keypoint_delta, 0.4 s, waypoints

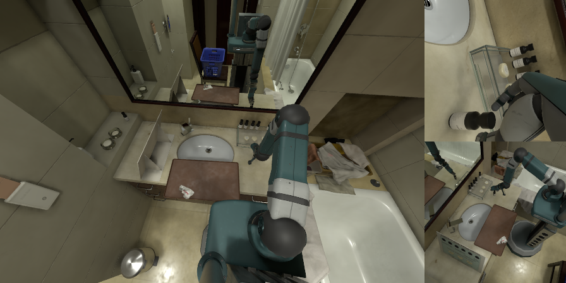R 323 891 527, 40 91 11, -25 0 97, 26, tips 15 19 125, 15 75 126, 6 44 74. Base. Head 8 55. Camera 1756, 0 82 57, 100 0 0

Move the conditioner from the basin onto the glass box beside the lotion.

R480515479544469552533469531t500505500i500493500m500500500 B500500500 E500500
